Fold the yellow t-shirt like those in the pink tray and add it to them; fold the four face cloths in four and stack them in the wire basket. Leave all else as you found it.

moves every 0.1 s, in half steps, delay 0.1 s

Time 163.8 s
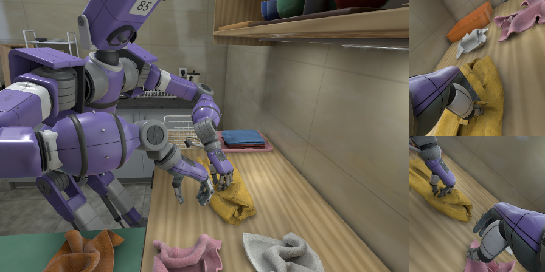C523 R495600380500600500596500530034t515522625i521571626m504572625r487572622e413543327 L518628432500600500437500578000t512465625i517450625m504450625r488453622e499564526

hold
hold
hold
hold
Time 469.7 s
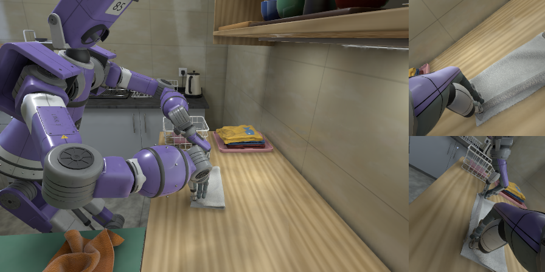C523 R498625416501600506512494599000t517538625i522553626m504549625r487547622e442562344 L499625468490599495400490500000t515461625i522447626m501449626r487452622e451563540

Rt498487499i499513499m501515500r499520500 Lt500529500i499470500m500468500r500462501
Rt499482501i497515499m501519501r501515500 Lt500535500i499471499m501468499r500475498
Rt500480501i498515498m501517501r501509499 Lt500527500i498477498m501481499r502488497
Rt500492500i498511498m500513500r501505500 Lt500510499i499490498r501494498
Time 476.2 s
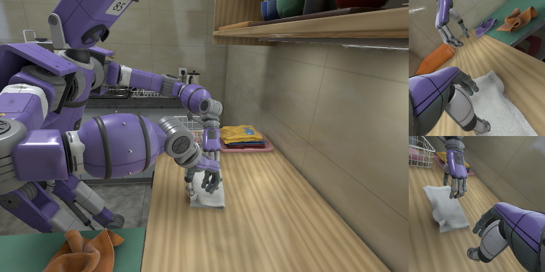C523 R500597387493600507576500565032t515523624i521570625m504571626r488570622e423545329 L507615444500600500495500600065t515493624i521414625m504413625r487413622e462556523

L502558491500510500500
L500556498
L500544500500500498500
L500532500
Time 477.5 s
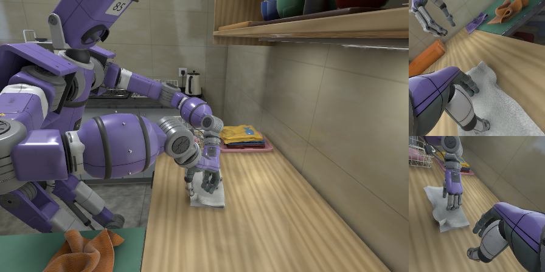C523 R500597387493600507576500565032t515523624i521570625m504571626r488570622e423545329 L508628443500600500500500600058t515491624i521418625m504417625r488417622e462563519

Lt500495500i500505500m500505500r500505500
Lt500495500i500505500m500505500r500505500
Lt500495500i500505500m500505500r500505500
Lt500495500i500505500m500505500r500505500
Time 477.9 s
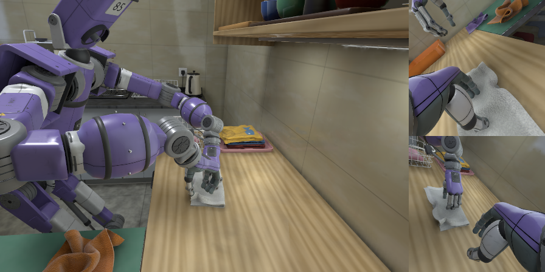C523 R500597387494600507576500565032t515523624i521570625m504571626r488570622e423545329 L508628443500600500500500600050t515487624i521423625m504422625r488423622e462563519

Lt500495500i500505500m500505500r500505500
Lt500495500i500505500m500505500r500505500
Lt500495500i500505500m500505500r500505500
Lt500495500i500505500m500505500r500505500
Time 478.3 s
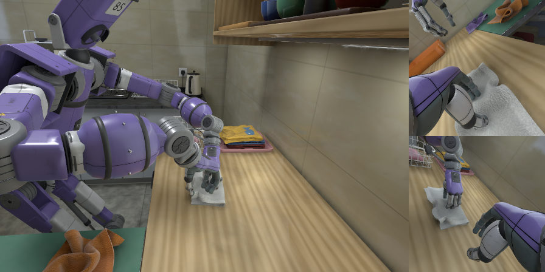C523 R500597387493600507576500565032t515523624i521570625m504571626r488570622e423545329 L508628443500600500500500600040t515483624i521428625m504428625r488429622e462563519

Lt500495500i500505500m500505500r500505500
Lt500494500i500505500m500505500r500505500
Lt500494500i500505500m500505500r500505500
Lt500494500i500505500m500505500r500505500
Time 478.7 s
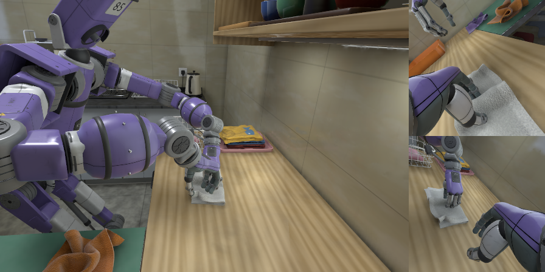C523 R500597387493600507576500565032t515523624i521570625m504571626r488570622e423545329 L508628443500600500500500600030t515479625i521434625m504434625r488435622e462563519

Lt500494500i500505500m500504500r500505500
Lt500493500i500505500m500505500r500506500
Lt500493499i500506499m500505500r500506500
Lt500492499i500506499m500505500r500506500
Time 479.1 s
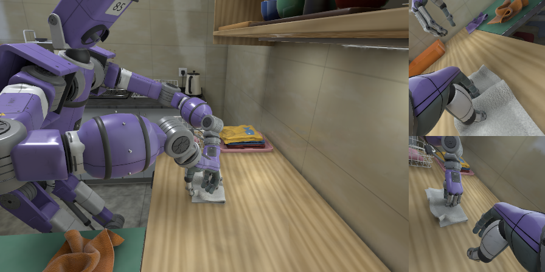C523 R500597387494600507576500565032t515523624i521570625m504571626r488570622e423545329 L508628443500600500500500600020t515474625i521439626m504439625r488442622e462563519

Lt500492499i500506500m500505500r500506500
Lt500497499m500505500r500506499
Li500507499m500506499r500506499
Li500508499m500506499
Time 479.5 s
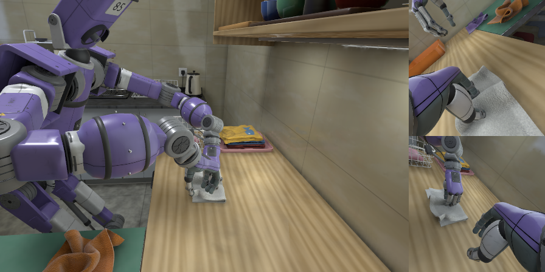C523 R500597387494600507576500565032t515523624i521570625m504571626r488570622e423545329 L508628443500600500500500600014t515472625i521443626m504443626r487449622e462563519

Li500507499m500506500
Li500507498m500506499
Li499503499
Lt501480495i498511496m501505497
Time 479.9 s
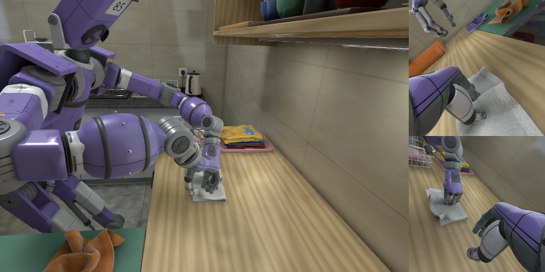C523 R500597387494600507576500565032t515523624i521570625m504571626r488570622e423545329 L508628442500600500500500600010t515474625i522449626m504448626r487452621e462563519

Lt503465487i497519491m501509494
Lt505455478i497526486m501513492
hold
Lm500513493
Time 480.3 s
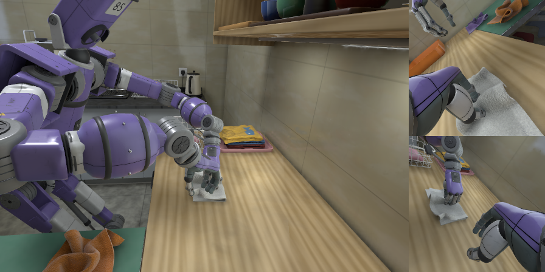C523 R500597387494600507576500565032t515523624i521570625m504571626r488570622e423545329 L508628443500600500500500600005t516470624i522451625m505449625r487453621e462563519

Lt505458479
Lt505457479i496526486
Lm500514493
hold
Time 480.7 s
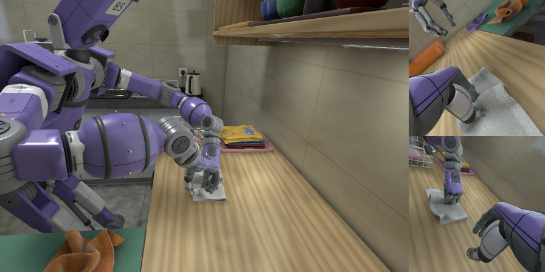C523 R500597387494600507576500565032t515523624i521570625m504571626r488570622e423545329 L508628443500600500500500600004t515469624i521450625m505450625r487453621e462563519

Lt505457478m501515493
Lt505456478
hold
hold
L498496502m501515492
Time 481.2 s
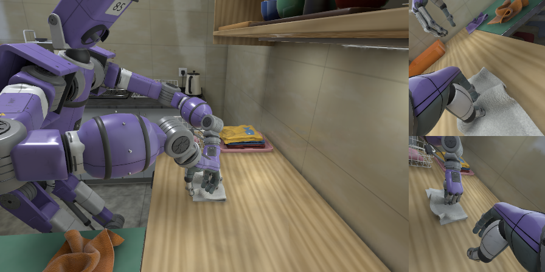C523 R500597387494600507576500565032t515523624i521570625m504571626r488570622e423545329 L508628443501600500500500600003t515469625i521450625m504451626r487453621e462563519

L498484502
L500468500
L500454500t505456477
L500444500
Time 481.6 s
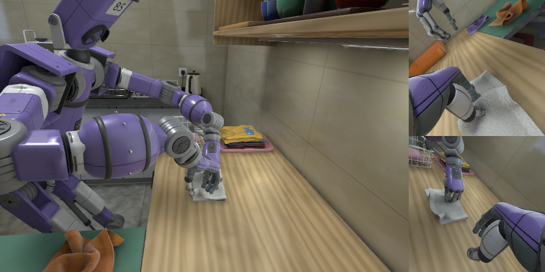C523 R500597387493600507576500565032t515523624i521570625m504571626r488570622e423545329 L508623443500600500500500600002t515468625i521451625m504451627r487453621e462561520

L500438502
R500500500 L500436500500498502500
L498438502500496502500e505462513
L499440506500492500500e502460520
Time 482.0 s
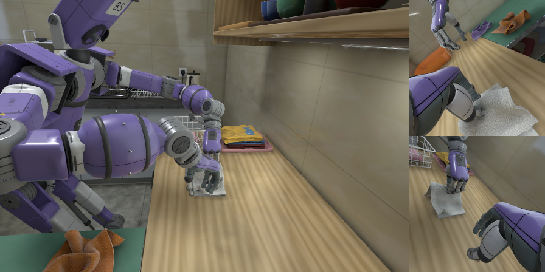C523 R500597387493600507576500565032t515523624i521570625m504571626r488570622e423545329 L507608443500600500498500600002t515468625i521451625m504451627r487453621e463553523

L496440511500488500500
L495440515500488500500
L494442520500488500500
L492448520500488500500
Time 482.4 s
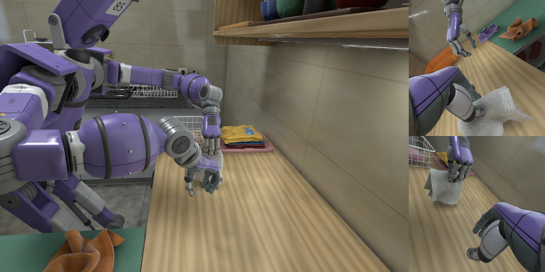C523 R500597387493600507576500565032t515523624i521570625m504571626r488570622e423545329 L507596446500600500489500599002t515468625i521451625m504451627r487453621e462546529

L492454520500490500500
L495466517500492502500
L498474513
L497488507500498500500
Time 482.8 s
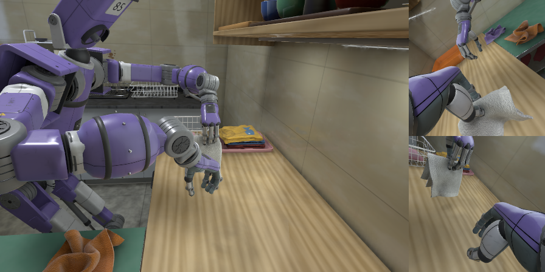C523 R500597387493600507576500565032t515523624i521570625m504571626r488570622e423545329 L505588449500600500483500599002t515468625i521451625m504451627r487453621e461542533

hold
L500500500
hold
hold
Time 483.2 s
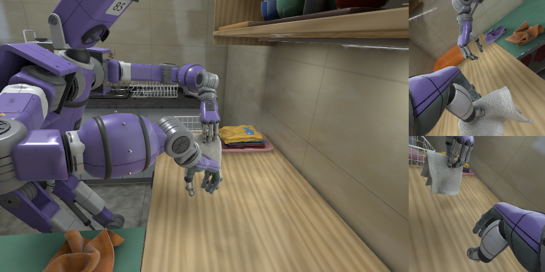C523 R500597387493600507576500565032t515523624i521570625m504571626r488570622e423545329 L505587450500600500483500599002t515468625i521451625m504451627r487453621e461542534

hold
hold
hold
hold
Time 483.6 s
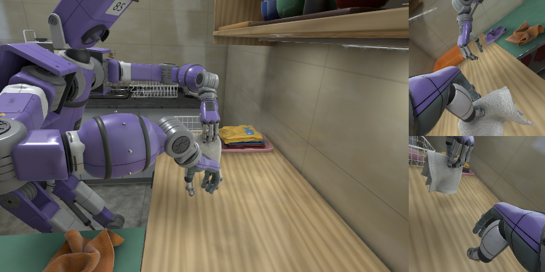C523 R500597387493600507576500565032t515523624i521570625m504571626r488570622e423545329 L505587450500600500483500599002t515468625i521451625m504451627r487453621e461542534

hold
hold
hold
hold
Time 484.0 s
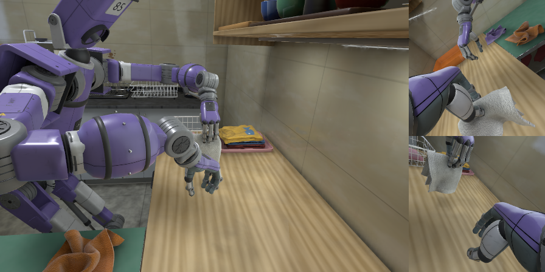C523 R500597387493600507576500565032t515523624i521570625m504571626r488570622e423545329 L505587450500600500483500599002t515468625i521451625m504451627r487453621e461542534

hold
hold
hold
hold
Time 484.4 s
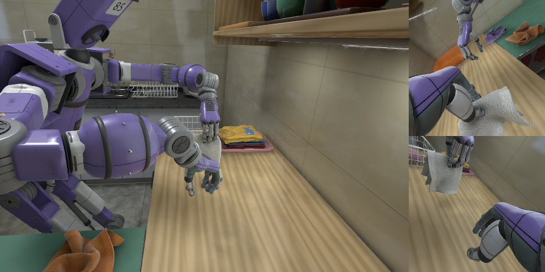C523 R500597387493600507576500565032t515523624i521570625m504571626r488570622e423545329 L505587450500600500483500599002t515468625i521451625m504451627r487453621e461542534

hold
hold
hold
hold
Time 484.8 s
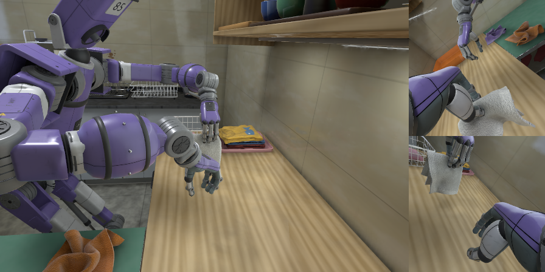C523 R500597387493600507576500565032t515523624i521570625m504571626r488570622e423545329 L505587450500600500483500599002t515468625i521451625m504451627r487453621e461542534

hold
hold
hold
hold
